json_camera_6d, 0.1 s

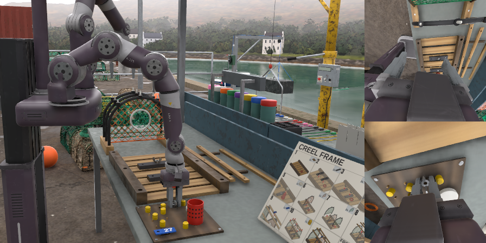R -29 293 1331, -2 98 21, 94 -5 32, 21. L -295 -226 1830, -2 98 21, 99 0 10, 94. Base. Camera 591, 2 -98 -21
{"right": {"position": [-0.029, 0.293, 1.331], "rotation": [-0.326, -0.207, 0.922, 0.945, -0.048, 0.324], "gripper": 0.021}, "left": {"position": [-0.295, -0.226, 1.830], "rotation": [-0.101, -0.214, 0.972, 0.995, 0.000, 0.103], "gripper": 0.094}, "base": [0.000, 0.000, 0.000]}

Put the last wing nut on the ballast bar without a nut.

{"right": {"position": [-0.029, 0.284, 1.328], "rotation": [-0.326, -0.207, 0.922, 0.945, -0.048, 0.323], "gripper": 0.000}, "left": {"position": [-0.295, -0.226, 1.830], "rotation": [-0.101, -0.214, 0.972, 0.995, -0.001, 0.103], "gripper": 0.094}, "base": [0.000, 0.000, 0.000]}
